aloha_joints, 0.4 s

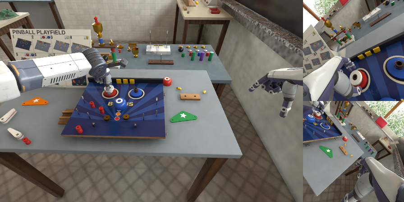R joints -34 70 64 126 84 -86 13, 383 -445 1007, 0 0 -100, 99 10 0, 72, tips 15 -12 123, 15 106 123, 6 43 75, -10 40 66, -21 39 59. L joints 97 16 -110 68 68 -56 65, 722 60 881, 0 0 -100, -100 -1 0, 54, tips 15 -12 125, 24 -81 126, 6 -81 125, -10 -42 63, -22 -39 58. Torso joints 617. Base. Head -13 44. Camera 130 -18 1333, 70 -16 -70, -22 -98 0
[1.686, 0.276, -1.914, 1.193, 1.192, -0.969, 1.141, 0.57, 0.015, -0.012, 0.125, 0.024, -0.081, 0.126, 0.006, -0.081, 0.125, -0.010, -0.042, 0.063, -0.022, -0.039, 0.058, -0.593, 1.220, 1.118, 2.203, 1.459, -1.507, 0.229, 0.75, 0.015, -0.012, 0.123, 0.015, 0.106, 0.123, 0.006, 0.043, 0.075, -0.010, 0.040, 0.066, -0.021, 0.039, 0.059, 0.617, 0.000, 0.000, 0.000, -0.221, 0.769]

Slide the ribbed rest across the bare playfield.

[1.727, 0.279, -1.914, 1.200, 1.233, -0.987, 1.121, 0.57, 0.015, -0.012, 0.125, 0.024, -0.082, 0.126, 0.006, -0.081, 0.125, -0.010, -0.041, 0.064, -0.021, -0.039, 0.058, -0.594, 1.219, 1.117, 2.204, 1.457, -1.506, 0.228, 0.75, 0.015, -0.013, 0.123, 0.015, 0.107, 0.123, 0.006, 0.043, 0.074, -0.010, 0.040, 0.066, -0.021, 0.039, 0.060, 0.618, 0.000, 0.000, 0.000, -0.221, 0.769]
